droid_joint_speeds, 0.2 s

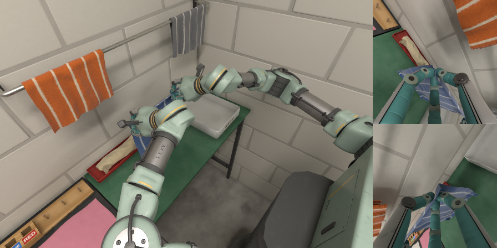R joints 91 26 -71 96 75 -104 -84, 695 -112 1147, 82 0 -57, -57 0 -82, 0, tips 0 -8 147, 6 4 148, -2 2 145. L joints 101 24 -86 95 76 -95 -79, 696 89 1146, 82 0 -57, 57 0 82, 0, tips 0 8 148, 6 -4 147, -5 -4 148. Torso joints 352. Base. Camera 255 346 1625, 45 -53 -72, -78 -62 -3

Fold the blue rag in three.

[-0.07, 0.08, -0.06, 0.27, -0.01, -0.11, 0.23, 0.65, 0.000, 0.000, 0.000, 0.000, 0.000, 0.000, 0.000, 0.000, 0.000, -0.06, 0.08, -0.06, 0.29, -0.05, -0.11, 0.26, 0.64, 0.000, 0.000, 0.000, 0.000, 0.000, 0.000, 0.000, 0.000, 0.000, 0.000, 0.000, 0.000, 0.00]
